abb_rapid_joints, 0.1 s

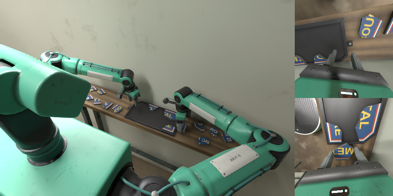R joints 84 42 -95 103 81 -86 143, 579 -203 52, 1 -7 -100, 99 15 0, 69. L joints 91 33 -105 98 82 -70 49, 619 120 53, 15 -5 -99, 32 95 0, 48. Torso joints 637. Base. Camera -25 -283 780, 67 32 -68, 43 -90 0
T_ROB_R: MoveAbsJ [83.9,41.6,-94.7,102.7,80.9,-85.9,143.4], vmax, fine, tool0;
T_ROB_R: g_MoveTo 68.7;
T_ROB_L: MoveAbsJ [91.4,32.5,-104.7,98.4,81.7,-70.1,49.5], vmax, fine, tool0;
T_ROB_L: g_MoveTo 48.4;
Set_torso [637.3];
Set_base [0.0,0.0,0.0];

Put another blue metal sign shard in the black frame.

T_ROB_R: MoveAbsJ [85.5,36.8,-96.1,100.1,81.2,-84.4,125.7], vmax, fine, tool0;
T_ROB_R: g_MoveTo 62.8;
T_ROB_L: MoveAbsJ [93.7,39.9,-107.2,103.3,84.9,-71.3,49.3], vmax, fine, tool0;
Set_torso [635.2];
Set_base [0.0,-0.1,0.0];
